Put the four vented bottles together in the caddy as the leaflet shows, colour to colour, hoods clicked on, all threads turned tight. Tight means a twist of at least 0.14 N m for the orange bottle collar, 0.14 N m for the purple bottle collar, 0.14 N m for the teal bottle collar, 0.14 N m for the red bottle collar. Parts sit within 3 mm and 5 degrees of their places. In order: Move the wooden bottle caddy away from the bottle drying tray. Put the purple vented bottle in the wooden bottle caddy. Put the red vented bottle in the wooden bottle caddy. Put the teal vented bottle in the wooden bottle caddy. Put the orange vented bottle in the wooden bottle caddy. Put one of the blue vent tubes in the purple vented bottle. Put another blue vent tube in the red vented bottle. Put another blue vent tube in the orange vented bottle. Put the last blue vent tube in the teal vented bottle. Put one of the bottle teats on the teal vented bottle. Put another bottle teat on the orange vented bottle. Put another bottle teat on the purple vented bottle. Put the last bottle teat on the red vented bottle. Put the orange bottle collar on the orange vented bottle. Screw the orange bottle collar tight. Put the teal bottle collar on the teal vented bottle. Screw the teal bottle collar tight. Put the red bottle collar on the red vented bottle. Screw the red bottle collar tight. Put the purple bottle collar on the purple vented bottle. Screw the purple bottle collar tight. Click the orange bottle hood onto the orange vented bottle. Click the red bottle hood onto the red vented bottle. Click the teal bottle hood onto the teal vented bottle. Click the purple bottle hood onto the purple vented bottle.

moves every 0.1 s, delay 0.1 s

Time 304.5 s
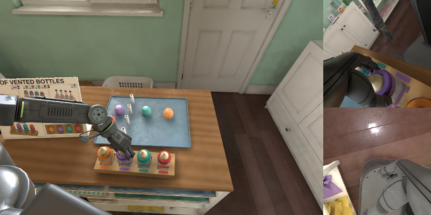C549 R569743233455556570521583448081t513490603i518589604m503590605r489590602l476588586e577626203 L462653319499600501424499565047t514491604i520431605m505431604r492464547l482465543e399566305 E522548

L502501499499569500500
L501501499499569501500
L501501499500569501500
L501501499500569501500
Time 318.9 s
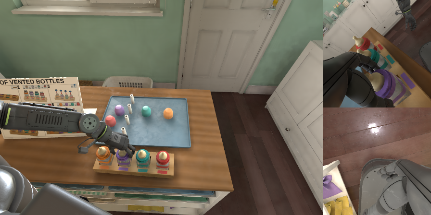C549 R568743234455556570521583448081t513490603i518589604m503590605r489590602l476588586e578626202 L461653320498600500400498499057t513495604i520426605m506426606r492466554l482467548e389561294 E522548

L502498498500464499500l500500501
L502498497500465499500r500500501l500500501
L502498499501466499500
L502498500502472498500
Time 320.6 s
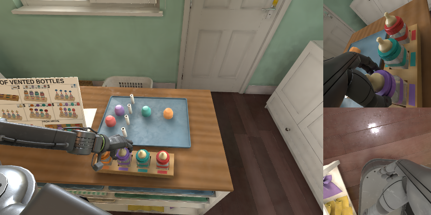C549 R568743234455556570521583448081t513490603i518589604m503590605r489590602l476588586e578626203 L461653320500600500419500441047t512490604i520430605m505431605r492466554l482467548e387562290 E522548

Lr500500498l500500498
L500503500r500500498
L500503500500504500500i499514498r500500498l500500498
L500503499500518500500
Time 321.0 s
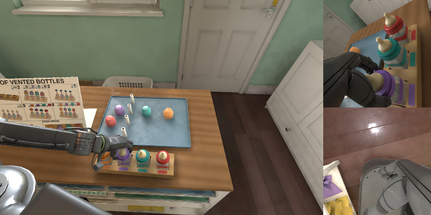C549 R568743234455556570521583448081t513490603i518589604m503590605r489590602l476588586e578626203 L461654320500600500419500442047t512490604i520431605m505431605r492466551l482467546e387563290 E522548

L499503500499531500500r500500498l500499498
L498503502497537501500
L499502501498544500500
L500501500501552499500t504475495r500499498l500499499
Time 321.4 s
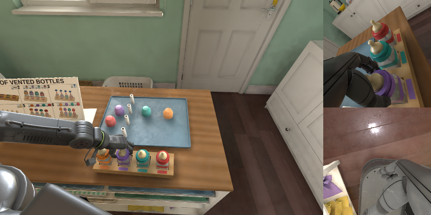C549 R568743234455556570521583448081t513490603i518589604m503590605r489590602l476588586e577626203 L461654320498600498403497476047t512490604i520430605m505431605r492466549l482466544e388561293 E522548

L501502499501554497500
L502502500501545497500
L502503500500534497500
L501503499500526499500t500475495r499499499
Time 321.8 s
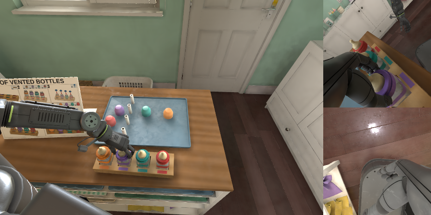C549 R568743234455556570521583448081t513490603i518589604m503590605r489590602l476588586e578626203 L461654320500600500404500529047t514490604i520431605m505431605r492465548l482465543e393562299 E522548

L501503499500523500500
L501503499500522500500
L501502500499522500500
L500502499499522500500
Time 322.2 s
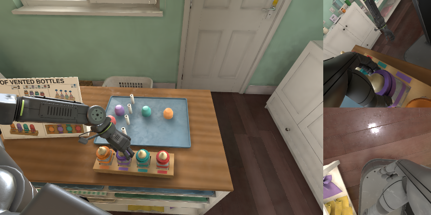C549 R568743234455556570521583448081t513490603i518589604m503590605r489590602l476588586e578626203 L461654320500600500415500552047t513491604i520431605m505432605r491465547l482465543e396563303 E522548

L500503499500522500500
L500503499500522500500
L500502499500522500500
L500502499500522500500
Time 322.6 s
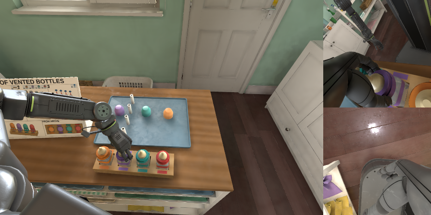C549 R568743234455556570521583448081t513490603i518589604m503590605r489590602l476588586e578626203 L461654320500600500430500572047t513491604i520431605m505432605r491465547l482465543e400564306 E522548

L500503500500522500500
L501503500500522500500
L500503499500522500500
L500502499500521500500
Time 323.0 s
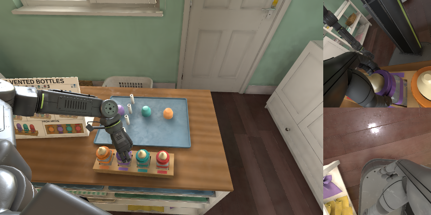C549 R568743234455556570521583448081t513490603i518589604m503590605r489590602l476588586e578626203 L461654320500600500450500587047t513491604i520431605m505431605r491465547l482465543e404565310 E522548

L500502499500521500500
L500503499500522500500
L500503499500522500500
L500503499500522500500
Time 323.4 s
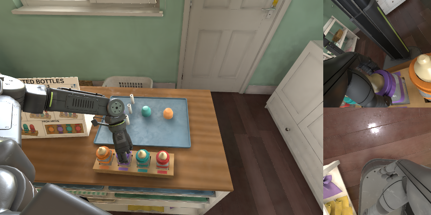C549 R568743234455556570521583448081t513490603i518589604m503590605r489590602l476588586e577626203 L461654320500600500473500596047t513491604i520431605m505432605r491465547l482465543e408566313 E522548

L500503500500522500500
L500502500500522501500t500474495m501510498r500499500
L500502500500522501500
L500503499500522500500
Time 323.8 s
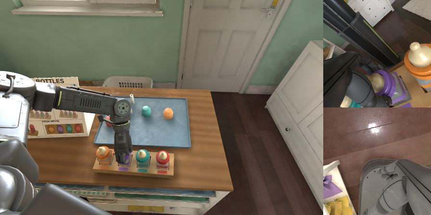C549 R568743234455556570521583448081t513490603i518589604m503590605r489590602l476588586e577626203 L461654320500600500498500600047t512490604i521431605m506431605r491464547l482465543e412567316 E522548

L500503499500522500500
L500503499500522500500
L500502499500521500500
L500502499500517500500
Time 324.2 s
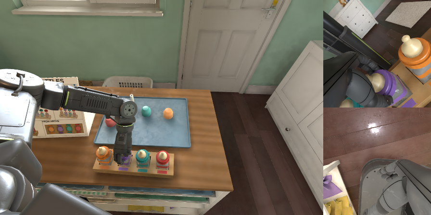C549 R568743234455556570521583448081t513490603i518589604m503590605r489590602l476588586e577626203 L461654320500600500522500598046t517490604i520431605m505432605r491464547l482465543e415567318 E522548

L499500500500495500500t494474495
Lt491474495
hold
hold
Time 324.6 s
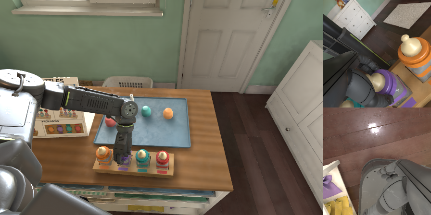C549 R568743233455556570521583448081t513490603i518589604m503590605r489590602l476588586e578626202 L461654320500600500517500598047t515490604i520431605m505431605r491464547l482465543e415567317 E522548

Lt493475494
L500500499t496486498i499508499m501506499
Lt500499500i500501500m500501500e502496502
L500499499t500501500i500499500m500499500
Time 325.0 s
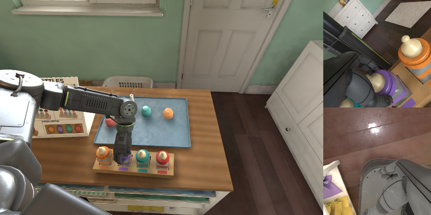C549 R568743233455556570521583448081t513490603i518589604m503590605r489590602l476588586e577626202 L461654320500600500517500599048t515491604i520430605m505431605r491464547l482465543e414567317 E522548

Lt500501500i500499500m500498500e503493503
L500492499t499501500i500498500m500498500
L500478499t500502500i500498500m500497500e499482502
L501465501500494500500t499509500i500492500m500493500r500500501l500500501e492476498
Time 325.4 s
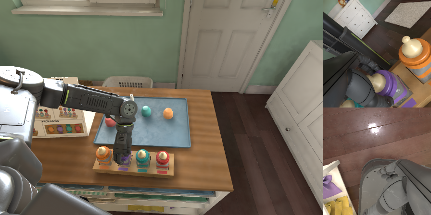C549 R568743233455556570521583448081t513490603i518589604m503590605r489590602l476588586e578626202 L461651319500600500517500598052t515493604i520427605m505428605r491464547l482465543e415564317 E522548

L504457505500482500500t498508500i500493500r500500503l500502504e485475493
L508459511500471500500t498505500i500496500r500501503l500501503e484482491
L514465520499463500500t498501500m501498500r500502506l501501504e487488492
L519474528499460500500l501501503e495493497
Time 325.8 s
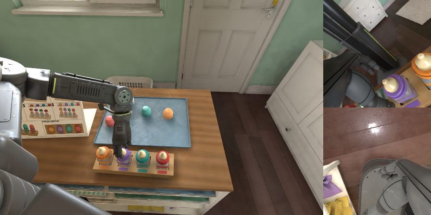C549 R568743233455556570521583448081t513490603i518589604m503590605r489590602l476588586e577626202 L464638323500600501490499600066t513500605i520421605m505422605r491465551l482466547e410557315 E522548

L524482534499460500500
L526489536500460500500r500500502
L527494537500460500500l500500501
L527498538501459500500l500500501
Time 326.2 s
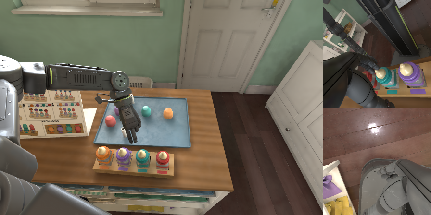C549 R568743233455556570521583448081t513490603i518589604m503590605r489590602l476588586e578626202 L472633335499600500446500584066t513500605i520421605m506422605r491466555l482467549e411556316 E522548

L527501538501459500500
L527504538501459499500
L527506538501460499500
L526508537501460499500e512503507
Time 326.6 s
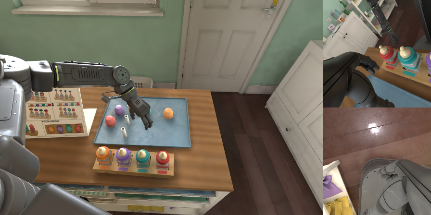C549 R568743233455556570521583448081t513490603i518589604m503590605r489590602l476588586e578626202 L481634348499600499414500551066t513500605i520421605m506422605r491466555l482467550e414558318 E522548

L526510537501459500500e516501509
L526511537501459500500e518500510
L526512537501459500500e522499511
L526513536501460499500
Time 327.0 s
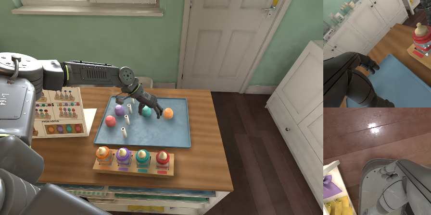C549 R568743233455556570521583448081t513490603i518589604m503590605r489590602l476588586e578626202 L490638360499600499400499506066t513500605i520421605m506422605r491466555l482467550e420558321 E522548

L525514536502460499500e529499513
L525516535502459500500e533499513
L525518535502459500500e540497513
L525518533502461500500e550493514
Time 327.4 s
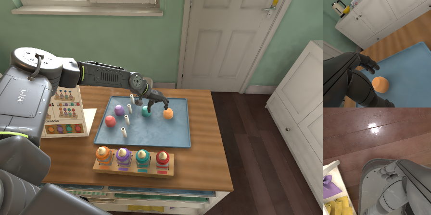C549 R568743233455556570521583448081t513490603i518589604m503590605r489590602l476588586e578626202 L498643373499600498409498460066t513500605i520421605m506422605r491466555l482467550e431558325 E522548

L524518530502464499500e561488513
L522517528502466499500e565490510
L521520527502466500500e554509505
L521522527502465500500e539531500
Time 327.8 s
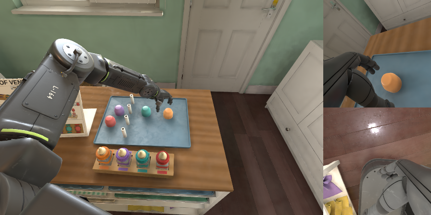C549 R568743233455556570521583448081t513490603i518589604m503590605r489590602l476588586e577626202 L506650382500600498433498426066t513500605i520421605m506422605r491466555l482467550e449556328 E522548

L516523523502469500500e525542497
L510521516502474500500e517540495
L503515508502483500500
L501509503
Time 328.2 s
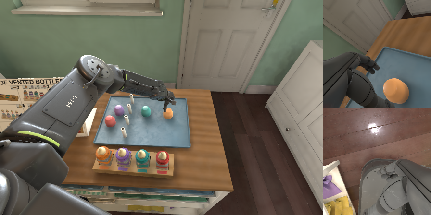C549 R568743233455556570521583448081t513490603i518589604m503590605r489590602l476588586e577626202 L510657388500600499459499409066t513500605i520421605m506422605r491466555l482467550e456568327 E522548

hold
hold
hold
hold
L499509498
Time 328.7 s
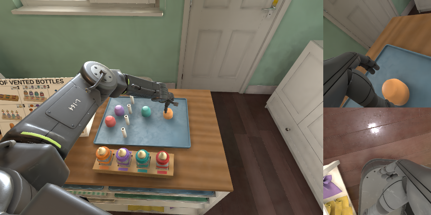C549 R568743233455556570521583448081t513490603i518589604m503590605r489590602l476588586e577626202 L510658389500600500461500408066t513500605i520421605m506422605r491466555l482467550e456570327 E522548

L498519498e503521495
L498527498e505531492
L499529498e507533490
L499527499
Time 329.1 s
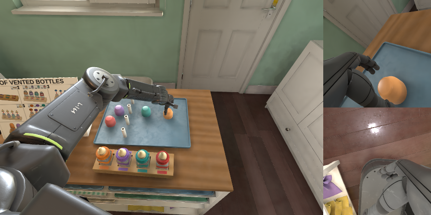C549 R568743233455556570521583448081t513490603i518589604m503590605r489590602l476588586e577626202 L510664389500600500461500408066t513500605i520421605m506422605r491466555l482467550e458577325 E522548

L499523499
L499514499
hold
hold
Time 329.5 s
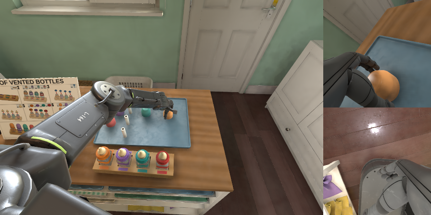C549 R568743233455556570521583448081t513490603i518589604m503590605r489590602l476588586e577626202 L510672389500600500461500408066t513500605i520421605m506422605r491466555l482467550e460583322 E522548

hold
hold
Lt500495500i500506500m500506500
Lt500489500i500512500m500511500
Lt500489500i500513500m500512500
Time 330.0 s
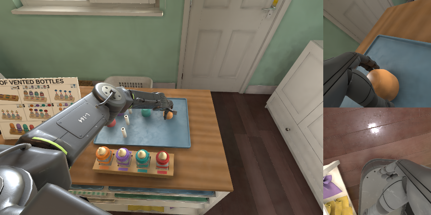C549 R568743233455556570521583448081t513490603i518589604m503590605r489590602l476588586e577626202 L510672389500600500461500408060t513498605i520425605m506425605r491466555l482467550e461583322 E522548

Lt500489500i500512500m500512500
Lt500495500i499502500m500501500
Lt501483498i499505499m499505498r500500498l500500498
Lt502471495i499510499m499510497l501500498
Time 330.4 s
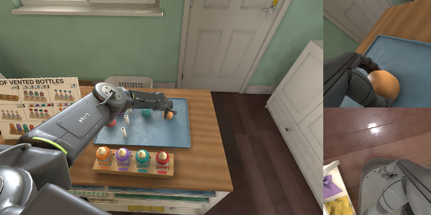C549 R568743233455556570521583448081t513490603i518589604m503590605r489590602l476588586e577626202 L510672389500600500461500408049t513494605i520432605m506432606r491466555l482467550e461583322 E522548

Lt502469494i499514498m499513496r500500498
L498491497500501500500t502469493i499518497m500517496r500500498l501499498
L496476495500503500500i498519497r500500498
L486462487500507500500r500500498l500500498
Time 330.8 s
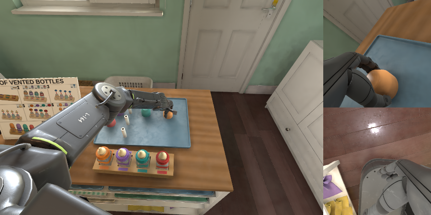C549 R568743233455556570521583448081t513490603i518589604m503590605r489590602l476588586e577626202 L510671388500600500460500408044t513489605i520433605m505433605r492466553l482467547e458581323 E522548

L474451474500510500500i498516497r500500498l500500498
L461450461500513499500
L453453452499515499500t503469492r500500498l500500498e418457491
L448459447499516499500e421462482
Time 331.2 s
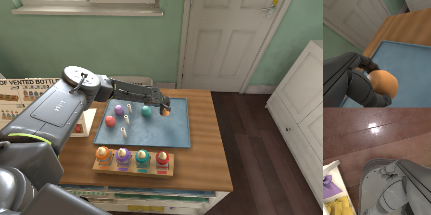C549 R568743233455556570521583448081t513490603i518589604m503590605r489590602l476588586e577626202 L501656380500600501450501413043t513489605i520434605m505434605r492466550l482467545e434567325 E522548

L446465445498516500500r500499498l500499498
L445471443498515500500e426479463
L445475442498515500500e428489454
L444477441499515500500e429493444
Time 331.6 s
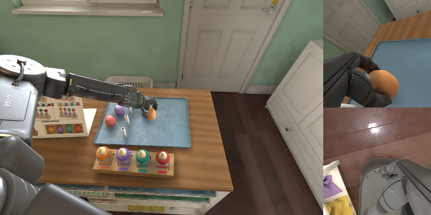C549 R568743233455556570521583448081t513490603i518589604m503590605r489590602l476588586e577626202 L483644363500600501436501423043t513489605i520434605m505434605r492465548l482466543e409559314 E522548

L443479441499516500500t502470492r500499499l500499500e435497436
L443481441499516500500
L443484441499516500500
L443487441499516500500
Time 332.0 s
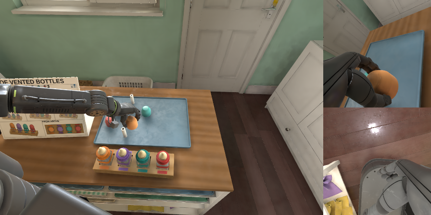C549 R568743233455556570521583448081t513490603i518589604m503590605r489590602l476588586e577626202 L464637344500600501423501436043t513489605i520434605m505434605r492464547l482465543e388558291 E522548

L444491441499515500500
L450495447499514500500e476501423
L460501458499511500500e486501441
L474504471499508500500e493501462
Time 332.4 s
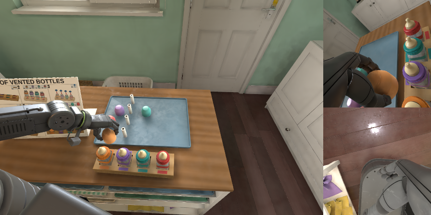C549 R568743234455556570521583448081t513490603i518589604m503590605r489590602l476588586e578626203 L446634326500600501414501449043t513489605i520434605m505434605r492464547l482465543e378559266 E522548

L486504485
hold
hold
L500500499
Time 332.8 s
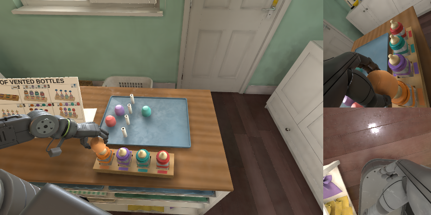C549 R568743234455556570521583448081t513490603i518589604m503590605r489590602l476588586e578626202 L441635321500600500411500454043t513489605i520434605m505434605r492464547l482465543e377559261 E522548

hold
L500501499
L501506499
L501512499
L501522499
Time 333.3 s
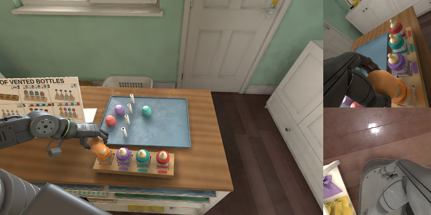C549 R568743234455556570521583448081t513490603i518589604m503590605r489590602l476588586e578626202 L440637321500600500411500454043t513489605i520434605m505434605r492464547l482465543e377559262 E522548

L501529499e504497524
L501528500e504496524
L501522499e504497521
L500515499e504498516
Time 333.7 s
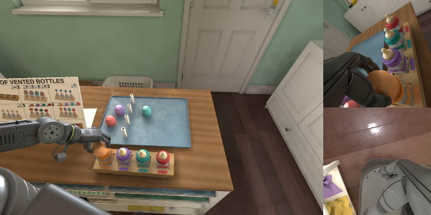C549 R568743234455556570521583448081t513490603i518589604m503590605r489590602l476588586e578626202 L441646321500600500411500454044t512490605i520434605m505433605r492464547l482465543e379558270 E522548

L500512498
L499513499m500513497
L498514499m500514497
L498513500
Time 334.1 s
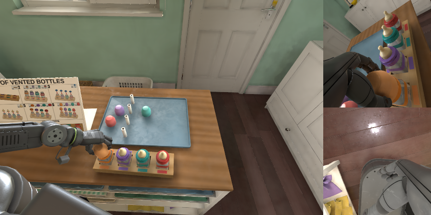C549 R568743234455555570521583448081t513490603i518589604m503590605r489590602l476588586e577626203 L441648322501600501411502454046t512493604i520434605m505434604r492464547l482465543e379557273 E522548

hold
hold
hold
L498512500497501502500
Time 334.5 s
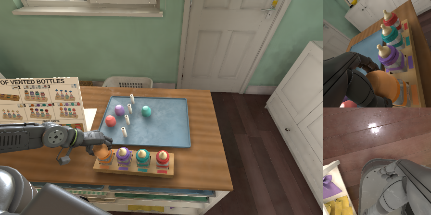C549 R568743234455555570521583448081t513490603i518589604m503590605r489590602l476588586e577626204 L441648322501600501411502454047t512494604i520435605m505434603r492464547l482465543e379557273 E522548

L498513500496501502500
L498514500
hold
L497512500
